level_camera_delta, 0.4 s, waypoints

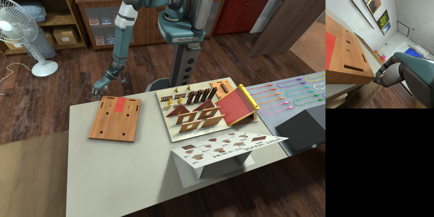R -345 766 562, -32 88 -35, -59 -47 -65, 0, tips 16 38 124, 16 56 126, 6 44 74. Base. Camera 1588, 7 84 54, 100 -8 0

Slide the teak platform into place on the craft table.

R532500515500498500500t500500500i500500500m500501500 B500500500
